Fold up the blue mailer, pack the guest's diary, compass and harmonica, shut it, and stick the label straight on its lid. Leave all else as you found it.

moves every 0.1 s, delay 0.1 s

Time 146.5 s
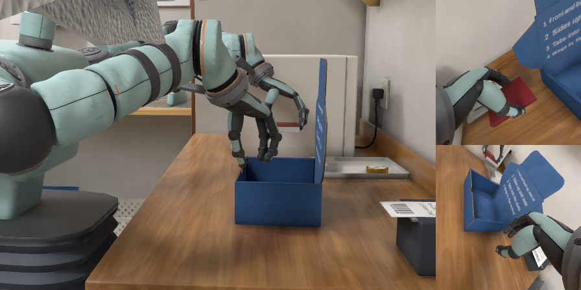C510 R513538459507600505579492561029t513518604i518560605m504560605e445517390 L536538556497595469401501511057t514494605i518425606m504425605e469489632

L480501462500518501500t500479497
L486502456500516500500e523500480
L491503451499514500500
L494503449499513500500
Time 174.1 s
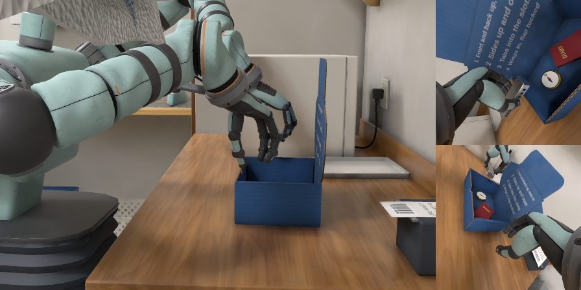C510 R513538459507600505579492561029t513518604i518560605m504560605e445517390 L528541526506595531402500519022t513478604i518444605m503443605e484461580

L497503448499501500500
L497503449
L497502457
L498501468499501499500
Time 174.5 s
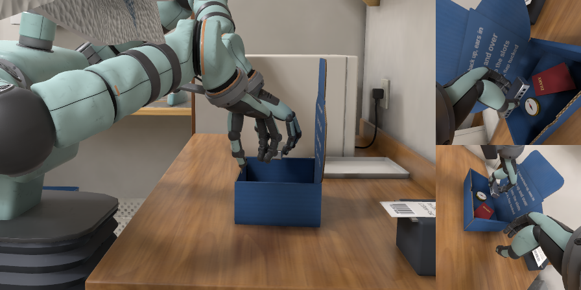C510 R513538459507600505579492561029t513518604i518560605m504560605e445517390 L527543502506595531402499520022t513478604i518444605m503443605e485465558

L499500483
L499499496
hold
hold
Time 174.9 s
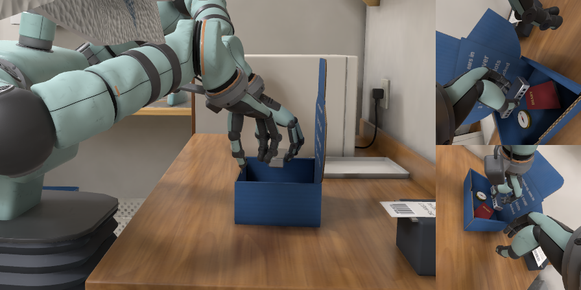C510 R513538459507600505579492561029t513518604i518560605m504560605e445517390 L527544493507595530402500521022t513478604i518444605m503443605e485468551

hold
hold
hold
L500498502
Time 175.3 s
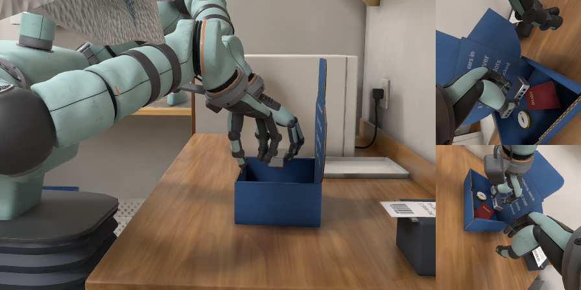C510 R513538459507600505579492561029t513518604i518560605m504560605e445517390 L527544493507595530402500521022t513478604i518444605m503443605e485468551

hold
L499499502
hold
hold
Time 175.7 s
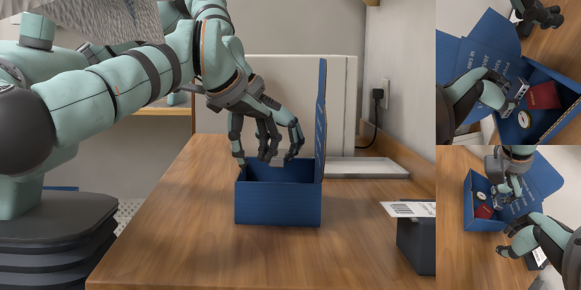C510 R513538459507600505579492561029t513518604i518560605m504560605e445517390 L527544493507595530402500521022t513478604i518444605m503443605e485468551

L499508501
L499518501e504510493
L499524501e505513492
L499526501e506516491
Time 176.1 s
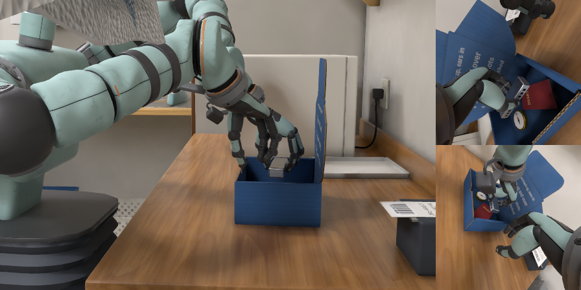C510 R513538459507600505579492561029t513518604i518560605m504560605e445517390 L527549493507595530402500521022t513478604i518444605m503443605e486470550

L499525501
L499519501
L499514502
L499509502
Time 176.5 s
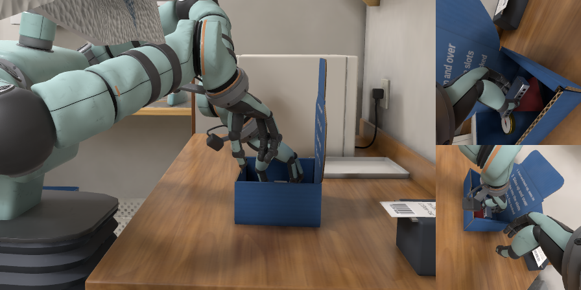C510 R513538459507600505579492561029t513518604i518560605m504560605e445517390 L527560493507595530402500521022t513478604i518444605m503443605e488475547

L499504501
Li499513496
hold
hold
Lt500490498i500506498m500503499
